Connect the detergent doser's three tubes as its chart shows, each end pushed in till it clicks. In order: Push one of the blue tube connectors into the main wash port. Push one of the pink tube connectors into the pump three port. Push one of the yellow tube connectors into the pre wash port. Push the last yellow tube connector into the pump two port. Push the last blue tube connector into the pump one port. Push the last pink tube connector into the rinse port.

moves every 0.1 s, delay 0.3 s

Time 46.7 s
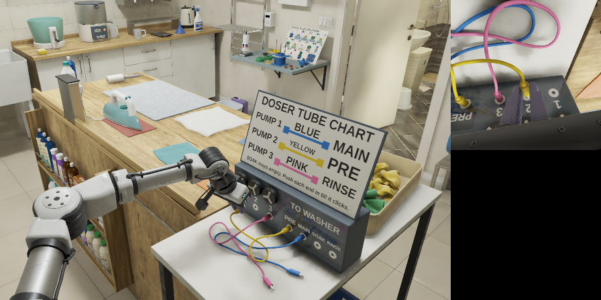C527 R511667482534587535428500570013e418619407

R503503503501500500500
hold
hold
hold
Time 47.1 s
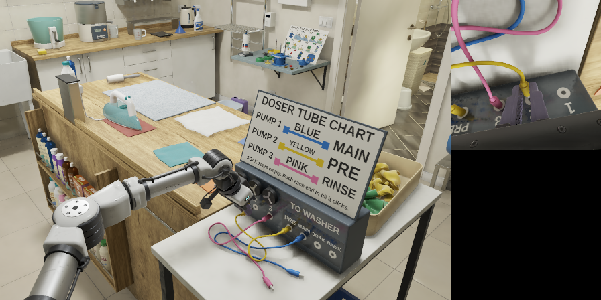C527 R515671485537587533433500574013e424624408

hold
R500500500
R501501501
R503501503
R504501504
R505500504
R505500504
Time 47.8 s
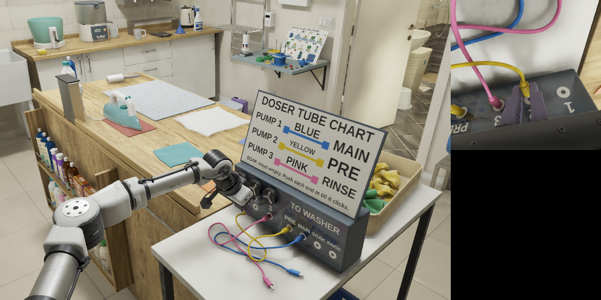C527 R515672486537587534433499574013e424624408

R505500503
R504500504
R504500504
R505500504
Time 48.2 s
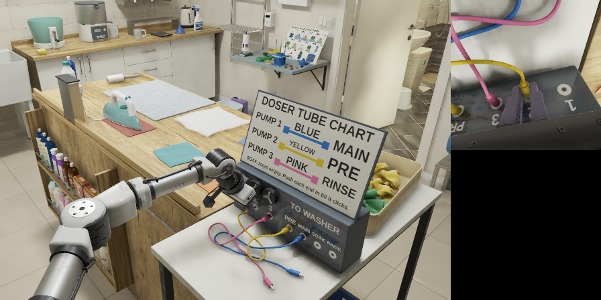C527 R517672487537587533433499574013e427625408

R505500504
R505500504
R505500505
R506500505501499499500
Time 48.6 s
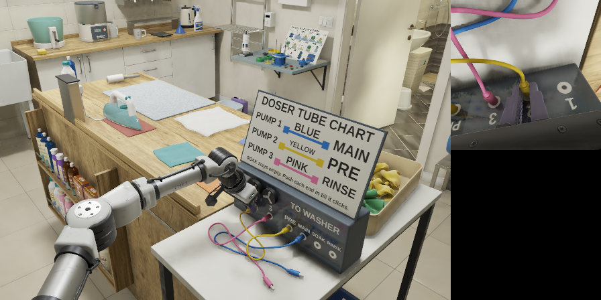C527 R518672489536587533433499574013e430625408

R507500506
R506500505
R507500506
R501501500501500499500
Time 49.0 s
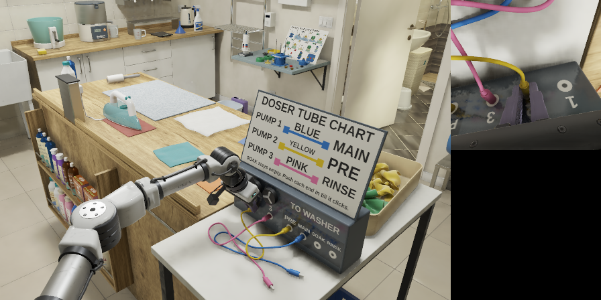C527 R519672490536587533433500574013e433625408

hold
hold
R501500501
hold
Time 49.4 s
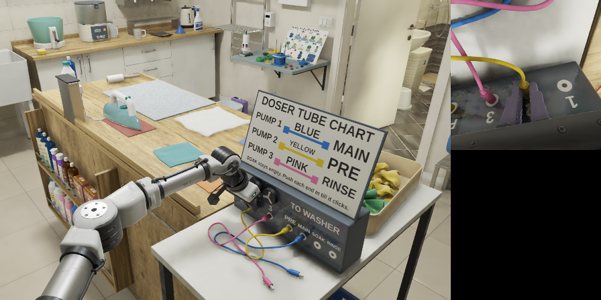C527 R519672490536587534433499574013e432625408

hold
R500500500
hold
hold
hold
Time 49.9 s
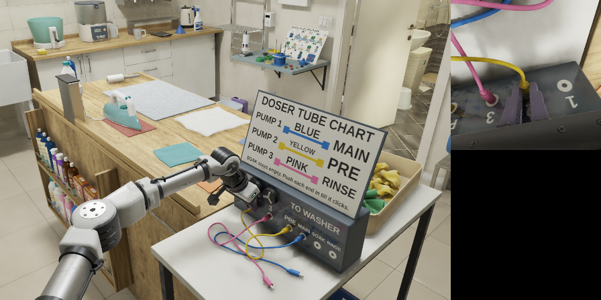C527 R519672490536587533433499574013e432625408

R500500500500500500517
hold
hold
hold
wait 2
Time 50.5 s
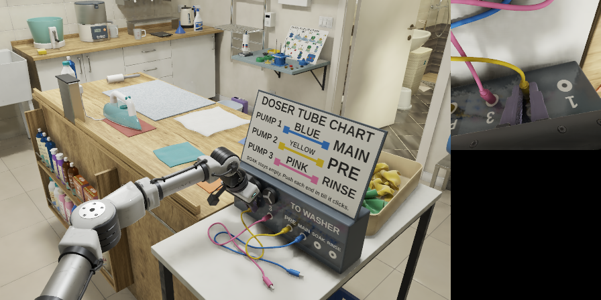C527 R519672490536587534433499574022e432625408

R499498499
R495490495
R490480489500501499500
R489473482500504499500
R493474474500509500500
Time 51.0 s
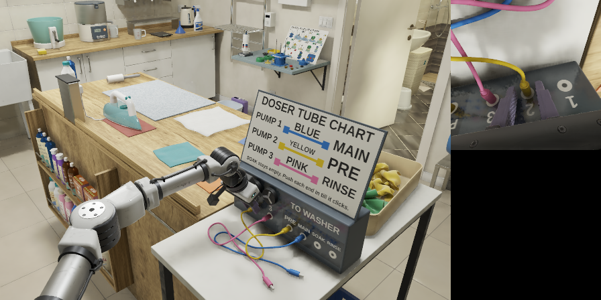C527 R519670489536587534433499574030e431625408

R508484463500520500500e483494498
R522495453500530500500e493502500
R532503448500536499500e503510502
R535506446500538499500
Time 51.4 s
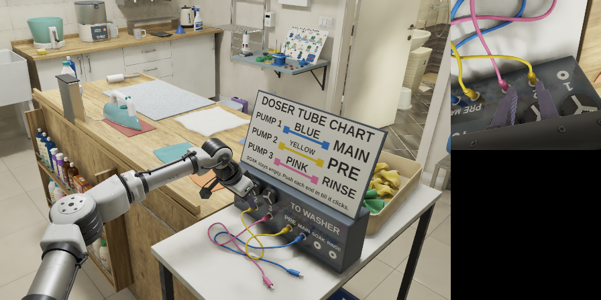C527 R517661479541587529443500582030e421621407

R534510446499538500500
R533512447499538500500e523517502
R532514449499537499500e526516501
R529515452500534499500e529515501
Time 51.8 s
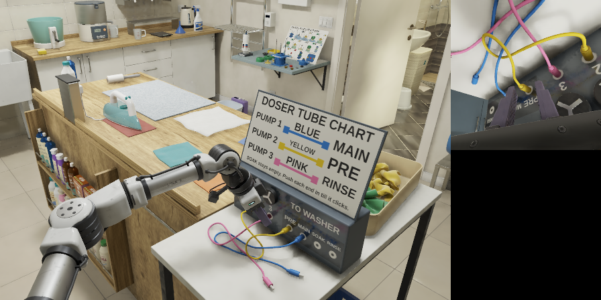C527 R530663458550586505491500600030e424626408

R523513461500527500500e524513499
R516510473500519500500e519508499
R508505486499510500500e511504500
Re504502500
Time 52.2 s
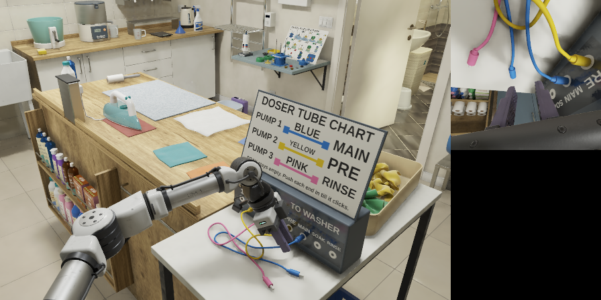C527 R542669439547586482537500593030e435632408

hold
R499500501500500500500
hold
hold
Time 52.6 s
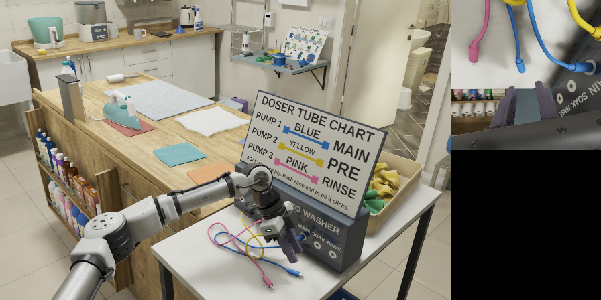C527 R544670435545586477545501589030e438633408

R500506500
R500514498501500500500
R499523497
R499526498e496512500
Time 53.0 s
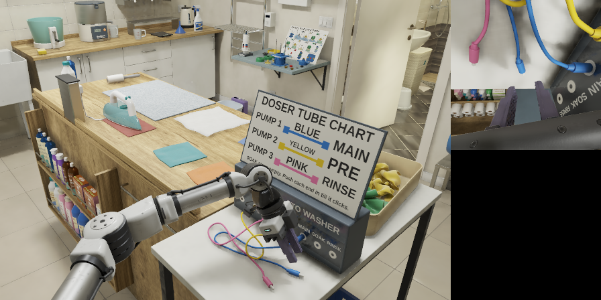C527 R544671435545586477545500589030e438634408

R500524499e498509500
R500518499
R500512499
hold
